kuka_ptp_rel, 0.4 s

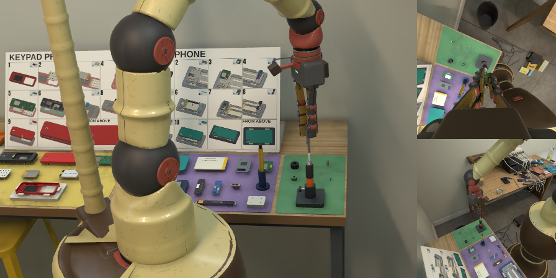R joints -19 9 27 99 -5 49 37, 518 150 202, -4 -9 -100, -25 -96 10, 7. Torso joints 255. Camera -351 -1052 1021, 39 78 -49, 87 -49 -10

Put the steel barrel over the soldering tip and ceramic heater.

PTP_REL {A1 0.28, A2 -0.03, A3 0.26, A4 0.27, A5 -0.22, A6 -0.45, A7 -0.11}
GRIP(0.0)
